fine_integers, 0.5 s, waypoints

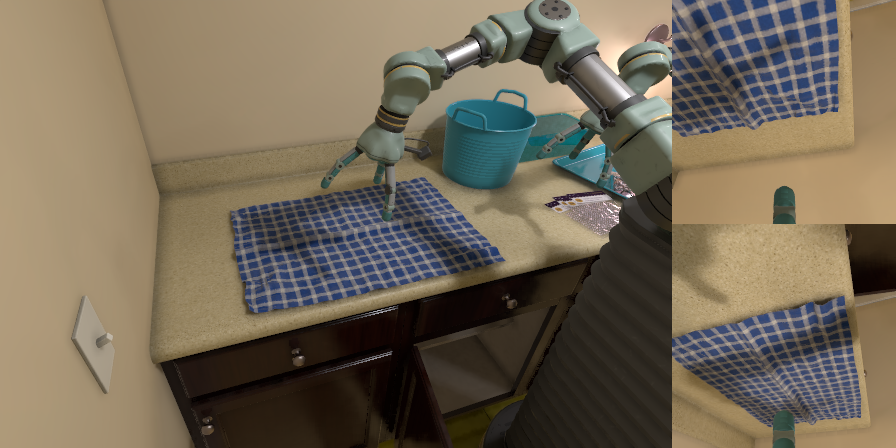R 382 60 229, 9 26 -96, -67 73 13, 142, tips 0 -82 147, 71 41 146, -71 41 147. L 382 596 240, 7 27 -96, -96 -25 -14, 142, tips 0 82 146, 71 -41 147, -71 -41 147. Camera -286 857 674, 77 -23 -59, -28 -96 1
38173,5992,22944,-10417,27552,3130,14210,0,-8243,14692,7093,4086,14625,-7098,4084,14671,38168,59633,23961,-22971,17374,1522,14210,0,8216,14628,7099,-4104,14670,-7112,-4063,14690

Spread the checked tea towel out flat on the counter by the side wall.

38223,5137,23761,-10103,27747,2971,14210,0,-8166,14696,7038,4065,14681,-7115,4080,14642,38272,58058,24950,-22960,17612,1440,14210,0,8216,14625,7080,-4052,14676,-7110,-4049,14697
